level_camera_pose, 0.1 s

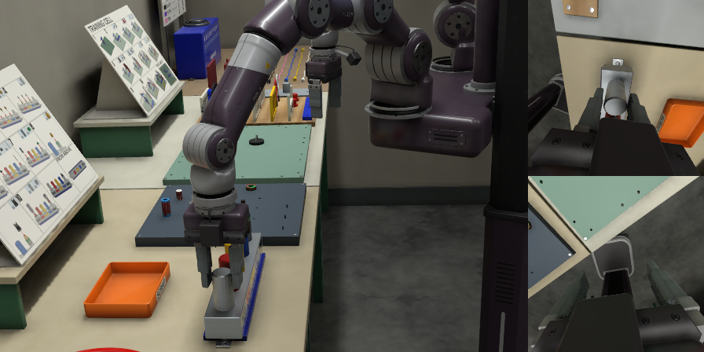R 127 493 1787, 0 100 0, 51 0 86, 94. L -100 566 1060, 1 100 0, -98 1 19, 40. Base. Camera 648, -2 35 94, 100 6 0
R532623697500600500551500586094 L475641515501600500402501519040 B500500500

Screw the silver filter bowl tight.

L475641515501600500403501474040
